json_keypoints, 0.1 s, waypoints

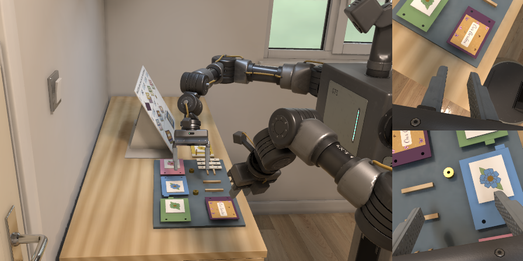R 555 -137 889, 3 55 -83, 100 -7 -1, 92. L 482 179 976, 14 -55 -82, -97 -26 1, 28. Base. Camera 747 1015 1483, -16 -92 -37, -99 16 4
{"right": {"points": [551.5, -202.6, 989.5, 498.8, -132.8, 889.9, 611.0, -140.2, 888.9]}, "left": {"points": [465.1, 245.3, 1074.8, 459.0, 173.1, 976.2, 505.0, 185.3, 976.0]}, "base": [0.0, 0.0, 0.000]}

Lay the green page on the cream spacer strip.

{"right": {"points": [585.3, -103.6, 989.2, 534.0, -36.0, 887.5, 646.1, -44.8, 887.2]}, "left": {"points": [465.2, 245.7, 1075.1, 459.2, 173.1, 976.8, 505.2, 185.4, 976.4]}, "base": [-0.5, 0.0, 0.001]}
